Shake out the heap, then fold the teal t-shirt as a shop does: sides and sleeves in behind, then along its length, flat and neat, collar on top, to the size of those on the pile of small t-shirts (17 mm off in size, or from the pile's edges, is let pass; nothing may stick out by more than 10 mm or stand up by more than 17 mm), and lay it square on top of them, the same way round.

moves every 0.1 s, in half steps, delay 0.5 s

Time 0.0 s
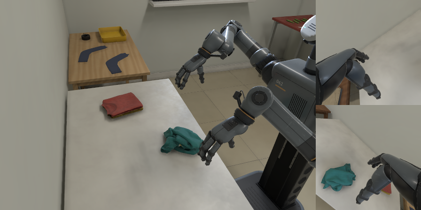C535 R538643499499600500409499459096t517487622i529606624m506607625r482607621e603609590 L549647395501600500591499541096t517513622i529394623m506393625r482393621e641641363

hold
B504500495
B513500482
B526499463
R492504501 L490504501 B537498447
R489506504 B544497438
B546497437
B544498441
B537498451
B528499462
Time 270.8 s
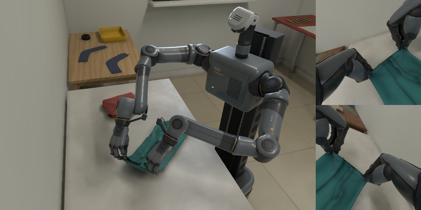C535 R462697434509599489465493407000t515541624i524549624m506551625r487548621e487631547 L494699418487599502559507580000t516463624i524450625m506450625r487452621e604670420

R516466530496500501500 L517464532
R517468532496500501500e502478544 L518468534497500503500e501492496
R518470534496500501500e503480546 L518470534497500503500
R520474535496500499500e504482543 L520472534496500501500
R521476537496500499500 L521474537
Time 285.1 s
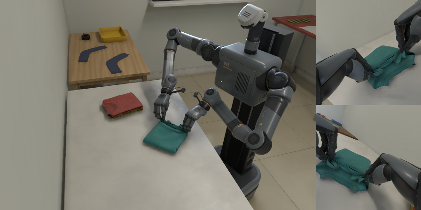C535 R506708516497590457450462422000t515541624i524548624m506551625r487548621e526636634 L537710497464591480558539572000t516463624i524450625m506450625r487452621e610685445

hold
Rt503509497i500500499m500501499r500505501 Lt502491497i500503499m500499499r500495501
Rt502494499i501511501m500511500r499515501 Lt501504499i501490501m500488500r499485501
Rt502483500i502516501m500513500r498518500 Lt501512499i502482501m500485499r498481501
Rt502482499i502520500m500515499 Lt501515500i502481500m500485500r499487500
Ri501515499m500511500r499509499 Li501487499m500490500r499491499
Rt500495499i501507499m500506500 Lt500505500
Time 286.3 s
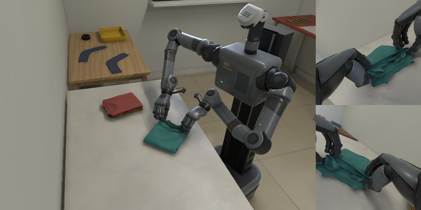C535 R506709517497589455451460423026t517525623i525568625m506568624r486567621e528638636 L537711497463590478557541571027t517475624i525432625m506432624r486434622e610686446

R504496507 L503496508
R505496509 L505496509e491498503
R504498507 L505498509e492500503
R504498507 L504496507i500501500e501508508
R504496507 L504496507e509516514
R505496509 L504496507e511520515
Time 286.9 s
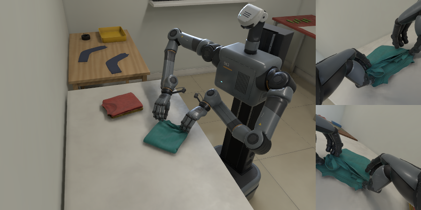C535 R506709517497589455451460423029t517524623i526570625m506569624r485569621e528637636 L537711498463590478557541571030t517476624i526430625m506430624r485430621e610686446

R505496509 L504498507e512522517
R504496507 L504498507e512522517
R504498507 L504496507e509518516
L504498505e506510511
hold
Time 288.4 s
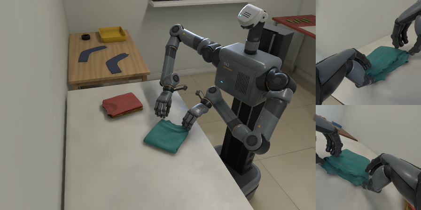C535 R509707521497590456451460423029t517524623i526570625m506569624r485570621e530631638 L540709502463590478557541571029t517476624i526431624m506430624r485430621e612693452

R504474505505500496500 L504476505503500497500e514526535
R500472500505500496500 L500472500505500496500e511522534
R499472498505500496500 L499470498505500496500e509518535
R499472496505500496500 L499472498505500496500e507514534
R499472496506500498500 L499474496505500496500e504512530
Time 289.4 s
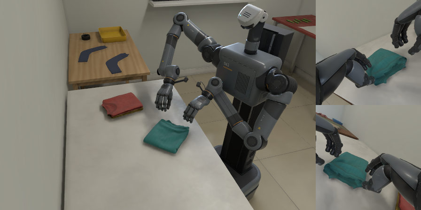C535 R510697524500592462449467420029t517524623i526570625m506569624r485570621e534612634 L541698505468594485559532574029t517476624i526431624m506430624r485430621e619704467

hold
hold
B494500496
B483500488
B471501477
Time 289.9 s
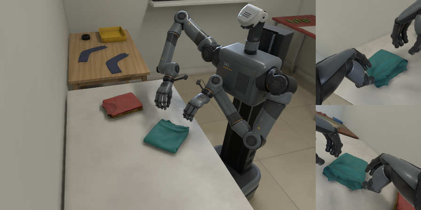C535 R510694524502593464449470420029t517524623i526570625m506569624r485570621e535610634 L541696504469594486560531574029t517476624i526431624m506430624r485430621e619706471

R506496506499500503500 B460501466
B451502459
R503498503 B444503456
B439503453
B437503454
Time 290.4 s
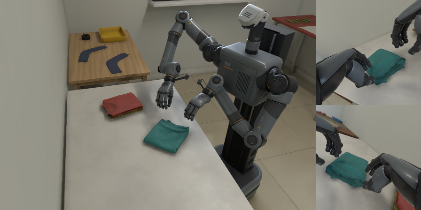C535 R513695528502593464447470421029t517524623i526570625m506569624r485570621e538610636 L543696508469594487561530573029t517476624i526431624m506430624r485430621e621706473

L503498501 B439503454
B442503456
B449503463
B458502470
B468501479
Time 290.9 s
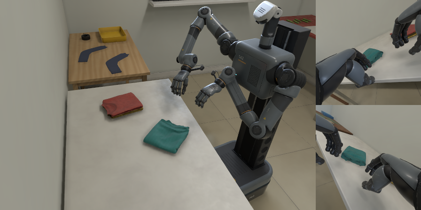C535 R537694563495593464435469430029t517524623i526570625m506569624r485570621e576610663 L563696538467594492572531563029t517476624i526431624m506430624r485430621e633706490

L494502496 B479501488
R494502496 L494502496
hold
hold
hold
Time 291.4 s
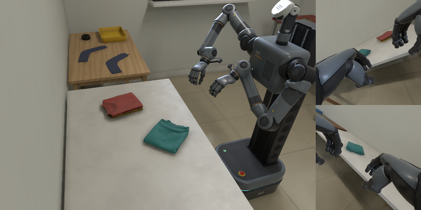C535 R564694592489593465426469441029t517524623i526570625m506569624r485570621e620610686 L587695563466594497580531551029t517476624i526431624m506430624r485430621e649706505

R504498501
hold
hold
hold
L491496492t500506500i501494500m500494500r499494500 B500500500
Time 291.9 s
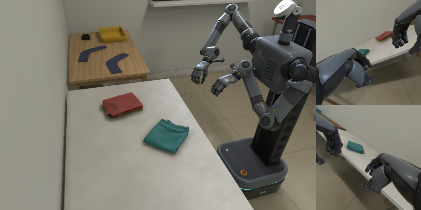C535 R567694593489593465425469442029t517524623i526570625m506569624r485570621e627610688 L589696564466594497581531550029t517476624i526431624m506430624r485430621e653706507

L482492485t500511500i501488500m500489500r499489500
L473490475499498498500t500516500i502484500m500484500r499486500
L464488468501496496500t500518500i502483500m500483500r499484500
L456486462t500518500i502483500m500482500r498483500
L450486458501498497500t500518499i501486501m500482500r499485500
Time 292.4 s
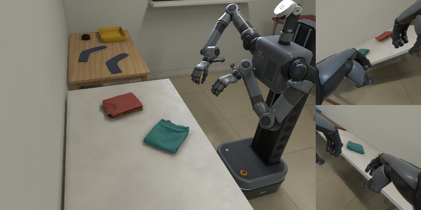C535 R567694593489593465425469442029t517524623i526570625m506569624r485570621e627610688 L589696564466594497581531550030t517476624i526431625m506430624r485430621e653706507

L449486454499496496500t500515498i501485499m500484500r499487500e482486483
L449488454499496496500r499492500e479484482
L449490454501498497500r499493500
L449490454501498497500
L451490453499496496500
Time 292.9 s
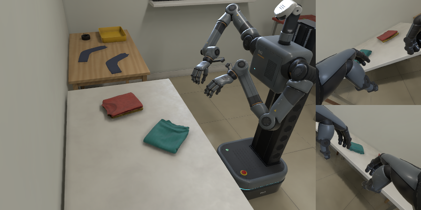C535 R567694593489593465425469442029t517524623i526570625m506569624r485570621e627610688 L579693556468595497581529552078t517501624i528406625m506406625r483407621e651704505

L451492453499496496500
L451494453501496497500
L451494453501496497500
L453496453e482482483
L453496453499498498500e481480481
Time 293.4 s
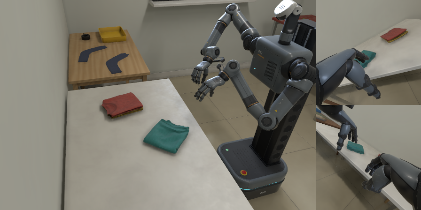C535 R567694593489593465425469442029t517524623i526570625m506569624r485570621e627610688 L565690543473596496580525554096t517512622i529396624m506393625r482393621e646701501

L453498453499496496500
L451498453501496496500
L453498453
L453498453499498498500
L454498452499496496500
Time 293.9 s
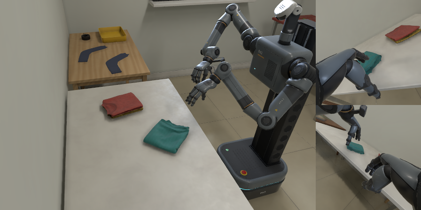C535 R567694593489593465425469442029t517524623i526570625m506569624r485570621e627610688 L552688530476597496579522557096t517512622i529396624m506393625r482393621e641697498

L454498452501496496500
L453500453501496496500
L453504453501494496500
L451508449502494493500e472466492
L451512447501494491500
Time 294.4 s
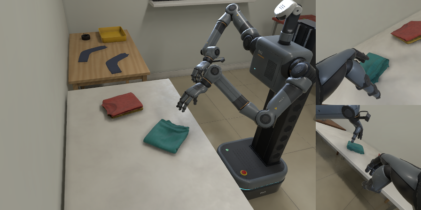C535 R567694593489593465425469442029t517524623i526570625m506569624r485570621e627610688 L538688517480598495579519559096t517512622i529396624m506393625r482393621e636692495

L453516446501494491500
L454522450501492491500
L460526454501492491500
L466532461501494491500
L472544467503496495500
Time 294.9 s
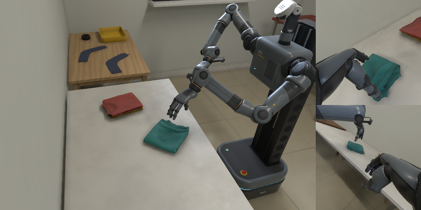C535 R567694593489593465425469442029t517524623i526570625m506569624r485570621e627610688 L525689503487599496577512563096t517512622i529396624m506393625r482393621e629684494

L477556474503496497500
L487558485
L496552495
L500540500
L501526502
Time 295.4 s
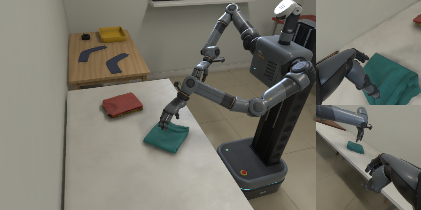C535 R567694593489593465425469442029t517524623i526570625m506569624r485570621e627610688 L514697490497600497573504568096t517512622i529396624m506393625r482393621e621674496

L501512502
hold
hold
hold
hold
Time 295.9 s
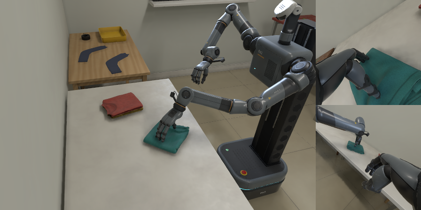C535 R567694593489593465425469442029t517524623i526570625m506569624r485570621e627610688 L512710487498600498572502569096t517512622i529396624m506393625r482393621e620675498

L500504500
L500508500
L500506500
hold
hold
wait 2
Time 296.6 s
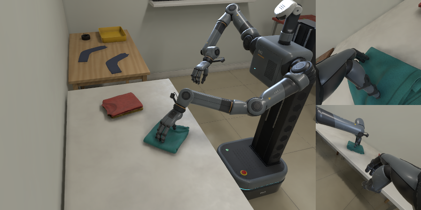C535 R567694593489593465425469442029t517524623i526570625m506569624r485570621e627610688 L512711487498600498572503569096t517512622i529396624m506393625r482393621e620675498

L500502500
L500506500
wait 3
Li500497499
hold
L500502500i500497499
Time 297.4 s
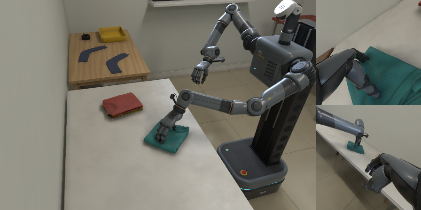C535 R567694593489593465425469442029t517524623i526570625m506569624r485570621e627610688 L512713487498600498572503569096t517512622i529396624m506393625r482393621e620676499

L500504500
hold
hold
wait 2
L502502499
L502504499i500501500
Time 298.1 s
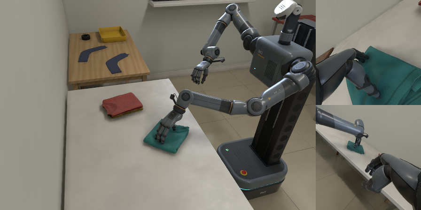C535 R567694593489593465425469442029t517524623i526570625m506569624r485570621e627610688 L512713487498600498572503569096t517513622i529393623m506393625r482393621e620676499

hold
hold
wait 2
L500502500
L500504500
Li500501501
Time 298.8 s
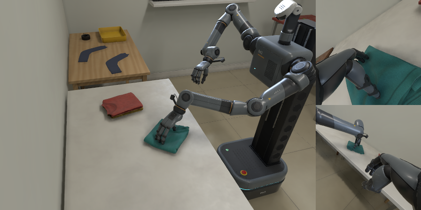C535 R567694593489593465425469442029t517524623i526570625m506569624r485570621e627610688 L512714487498600498572503569096t517513622i529393623m506393625r482393621e621676499

hold
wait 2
Li500501500
hold
Lt501501500
Li500501500
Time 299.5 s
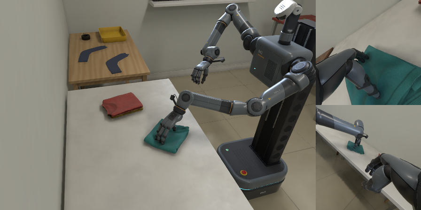C535 R567694593489593465425469442029t517524623i526570625m506569624r485570621e627610688 L512714487498600498572503569096t517513622i529393623m506393625r482393621e621676499

L500502500i500502500
L500504500i500503501
L500506500i500504501
Li499505502
Li499505502
Li499505501
Lt500499500i500505501
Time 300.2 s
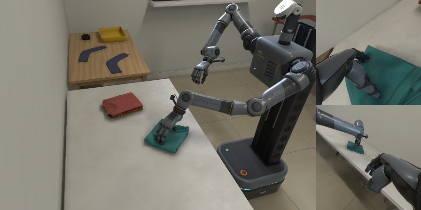C535 R567694593489593465425469442029t517524623i526570625m506569624r485570621e627610688 L512714487498600498572503569096t517513622i529395623m506393625r482393621e621676499

hold
hold
hold
L501504504m500501499
L503504508500504500500i500502500
